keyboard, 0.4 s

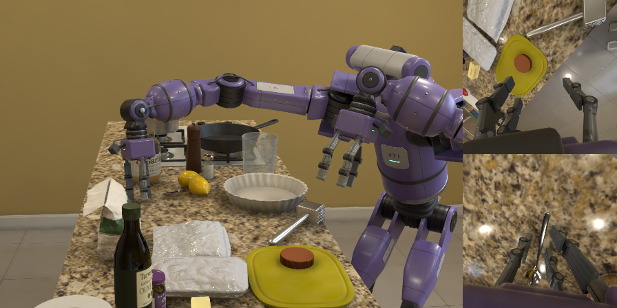R -256 634 1718, 8 98 -19, -45 21 87, 34. L 277 472 1404, -27 94 -22, 55 33 77, 96. Camera 660, 1 28 96, 100 -2 0

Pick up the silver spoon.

R> f4 x34
